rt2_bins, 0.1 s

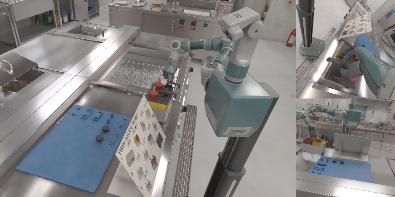R 161 -498 207, -1 -4 -100, 41 91 -4, 21, tips 15 29 124, 24 65 125, 6 65 125, -10 41 64, -22 40 57. Base. Camera 475 683 892, -12 -82 -57, -99 9 8

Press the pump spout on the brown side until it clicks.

0 130 127 125 130 127 129 200 128 128 128 128 128 128 128 128 128 128 128 128 128 128 128 128 128 128
